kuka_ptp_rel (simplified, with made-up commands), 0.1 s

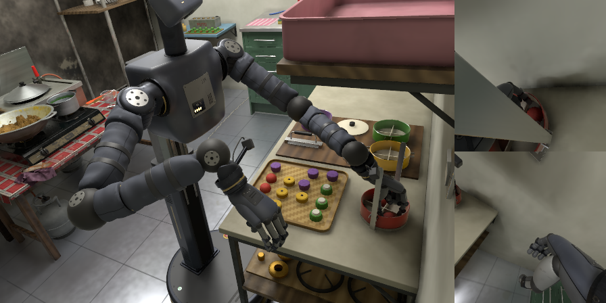R joints 54 62 -45 116 -126 81 -136, 539 -295 245, 0 0 -100, 100 0 0, 47, tips 15 16 124, 21 78 125, 4 79 125, -12 79 122, -28 81 109. L joints 53 11 -55 57 15 -67 84, 721 105 50, 14 -25 -96, -80 -59 4, 24, tips 15 -20 124, 15 -75 125, 7 -43 68, -10 -41 61, -21 -40 55. Torso joints 779. Base. Camera 857 -731 833, -56 62 -55, 79 60 -14

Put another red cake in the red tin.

R: PTP_REL {A1 0.04, A2 -0.09, A3 -0.03, A4 -0.08, A5 -0.03, A6 0.03, A7 -0.02}
R: GRIP(47.7)
L: PTP_REL {A1 -0.04, A2 2.15, A3 0.89, A4 5.06, A5 0.95, A6 -3.31, A7 -0.78}
L: GRIP(25.4)
L: SET_middle({middle_x 0.0, middle_y 0.0, middle_z 1.0})
L: SET_ring({ring_x 0.1, ring_y -0.5, ring_z 1.7})
L: SET_little({little_x 0.0, little_y 0.0, little_z 1.0})
